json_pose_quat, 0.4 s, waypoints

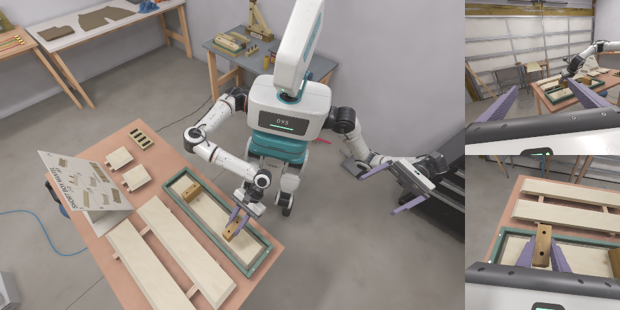R 561 -88 137, 59 -28 -76, -43 -90 0, 33. L 352 373 341, 67 -74 -7, -74 -68 1, 128. Base. Camera 810 16 1015, -56 -20 -81, -32 95 -2
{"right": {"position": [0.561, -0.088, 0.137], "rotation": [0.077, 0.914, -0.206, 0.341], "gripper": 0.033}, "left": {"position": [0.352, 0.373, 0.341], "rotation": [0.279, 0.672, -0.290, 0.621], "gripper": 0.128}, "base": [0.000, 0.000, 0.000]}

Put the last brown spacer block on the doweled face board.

{"right": {"position": [0.560, -0.089, 0.108], "rotation": [0.078, 0.912, -0.205, 0.348], "gripper": 0.000}, "left": {"rotation": [0.278, 0.673, -0.290, 0.621]}}
